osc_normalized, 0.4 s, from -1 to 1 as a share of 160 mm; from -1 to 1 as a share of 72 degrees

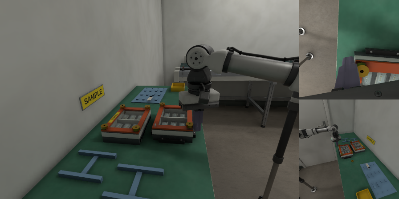R 718 130 66, 0 1 -100, 100 8 0, 0. Base. Camera 865 578 346, 0 -93 -36, -100 2 -6

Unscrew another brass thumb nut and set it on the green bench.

[0.073, -0.156, -0.002, 0.000, 0.000, 0.000, 1.00, -0.002, -0.001, -0.001]
